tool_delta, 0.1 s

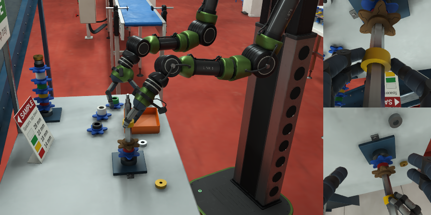R -126 646 1263, 11 82 -56, 99 -11 3, 83, tips 0 -51 145, 12 50 147, -12 50 147. L -95 626 1092, -46 87 16, -34 0 -94, 30, tips 0 23 144, 12 -23 146, -12 -24 147. Base. Camera 809, 1 46 89, 100 -3 0

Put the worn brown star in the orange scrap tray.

R489500514500500500501t500500500i500500499m500500500 L473500452500500500485t500486496i500511497m500513496 B500500500
